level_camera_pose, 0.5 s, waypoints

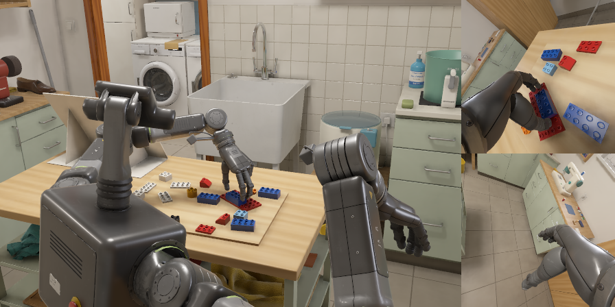R 235 455 688, 0 100 0, 87 0 49, 96, tips 15 -12 123, 21 106 124, 4 106 125, -13 107 122, -28 104 102. L 0 639 1319, 3 100 1, -61 1 79, 71, tips 15 -3 124, 24 -88 125, 6 -88 125, -10 -42 58, -22 -40 53. Base. Camera 687, -1 36 93, 100 3 0
R559614422500600500587500549096t500500500i500500500m500500500r500500500l500500500 L500660580503600501439501579071t500500500i500500500m500500500r500500500l500500500 B500500500

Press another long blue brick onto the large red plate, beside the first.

L485654582501600501414501550073i500497500m500497500r500501508l501501506
